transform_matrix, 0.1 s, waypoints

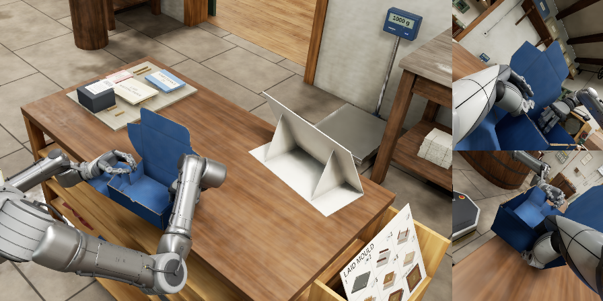R 622 -122 29, 7 1 -100, -24 97 -1, 3, tips 17 42 132, 26 62 135, 6 61 134, -11 60 131. L 573 98 91, 20 -98 3, -91 -20 -35, 7, tips 17 -43 133, 25 -66 135, 7 -66 135, -10 -70 132. Base. Camera -127 -976 1189, 58 52 -63, 69 -72 5
right matrix: -0.970 -0.236 0.066 0.622 -0.236 0.972 0.007 -0.122 -0.066 -0.008 -0.998 0.029; gripper: 0.003; thumb: 0.017 0.042 0.132; index: 0.026 0.062 0.135; middle: 0.006 0.061 0.134; ring: -0.011 0.060 0.131
left matrix: -0.348 -0.915 0.204 0.573 -0.041 -0.203 -0.978 0.098 0.937 -0.349 0.033 0.091; gripper: 0.007; thumb: 0.017 -0.043 0.133; index: 0.025 -0.066 0.135; middle: 0.007 -0.066 0.135; ring: -0.010 -0.070 0.132
base: 0.000 0.000 0.000

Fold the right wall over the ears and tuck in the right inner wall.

right matrix: -0.971 -0.230 0.068 0.622 -0.230 0.973 0.011 -0.122 -0.068 -0.005 -0.998 0.029; gripper: 0.000; thumb: 0.013 0.072 0.117; index: 0.022 0.044 0.127; middle: 0.006 0.052 0.129; ring: -0.011 0.055 0.129
left matrix: -0.337 -0.919 0.204 0.572 -0.037 -0.203 -0.978 0.096 0.941 -0.337 0.035 0.085; gripper: 0.013; thumb: 0.016 -0.036 0.134; index: 0.024 -0.065 0.135; ring: -0.011 -0.067 0.132
base: 0.000 0.000 -0.001
